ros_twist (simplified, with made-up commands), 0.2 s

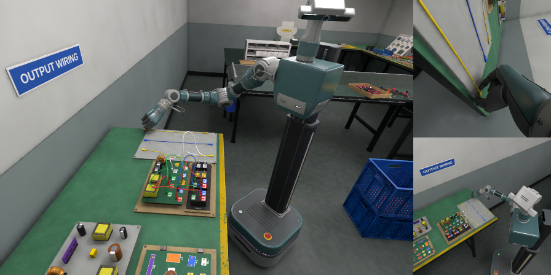R 537 -510 815, 48 -43 -76, 71 70 5, 8, tips 14 30 124, 15 63 125, 6 44 74, -10 40 66, -21 39 59. Base. Camera 942 457 1425, -55 -64 -54, -78 62 5

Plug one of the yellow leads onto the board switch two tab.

twist: {linear: {x: -0.004, y: 0.002, z: 0.004}, angular: {x: 0.00, y: 0.00, z: 0.00}}
gripper: {position: 0.003}
thumb: {thumb_x: 0.002, thumb_y: 0.019, thumb_z: -0.001}
index: {index_x: 0.001, index_y: -0.016, index_z: 0.000}
middle: {middle_x: 0.000, middle_y: 0.000, middle_z: 0.000}
ring: {ring_x: 0.000, ring_y: 0.000, ring_z: 0.000}
little: {little_x: 0.000, little_y: 0.000, little_z: 0.000}
cmd_vel: {linear: {x: 0.000, y: 0.000}, angular: {z: 0.00}}
